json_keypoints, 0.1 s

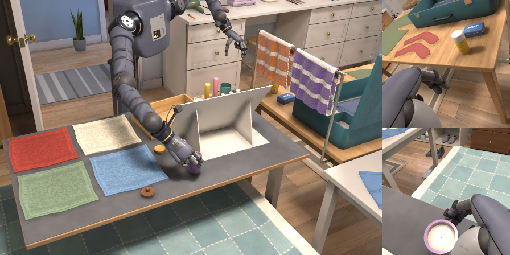R 648 -548 81, 15 59 -79, 91 -39 -11, 45, tips 14 17 124, 24 77 125, 5 77 125, -11 43 56, -22 42 51. L 400 351 143, 8 -16 -98, -98 -18 -5, 78, tips 15 0 124, 24 -93 126, 6 -93 125, -10 -40 66, -21 -39 59. Base. Camera 1239 -1654 1004, -41 74 -53, 87 50 3
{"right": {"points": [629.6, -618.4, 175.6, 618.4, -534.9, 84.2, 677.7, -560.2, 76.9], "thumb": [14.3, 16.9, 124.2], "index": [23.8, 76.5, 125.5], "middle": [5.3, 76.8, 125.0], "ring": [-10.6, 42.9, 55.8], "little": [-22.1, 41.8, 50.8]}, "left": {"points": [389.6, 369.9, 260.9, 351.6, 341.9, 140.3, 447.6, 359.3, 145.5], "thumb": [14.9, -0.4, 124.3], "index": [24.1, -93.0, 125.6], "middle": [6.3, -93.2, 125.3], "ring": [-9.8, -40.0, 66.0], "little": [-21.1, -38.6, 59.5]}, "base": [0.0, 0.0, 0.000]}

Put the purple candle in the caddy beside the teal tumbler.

{"right": {"points": [610.7, -639.3, 180.6, 606.1, -558.7, 88.3, 651.8, -577.9, 82.7], "thumb": [17.1, 48.8, 115.2], "index": [22.1, 58.9, 121.6], "middle": [5.2, 60.2, 120.1], "ring": [-10.3, 42.8, 56.1], "little": [-21.7, 41.8, 50.7]}, "left": {"points": [389.3, 370.0, 261.0, 351.3, 342.0, 140.3, 447.4, 359.4, 145.6], "thumb": [15.0, -0.5, 124.3], "index": [24.1, -93.1, 125.6], "middle": [6.2, -93.4, 125.3], "ring": [-9.8, -39.9, 66.0], "little": [-20.8, -38.6, 59.5]}}
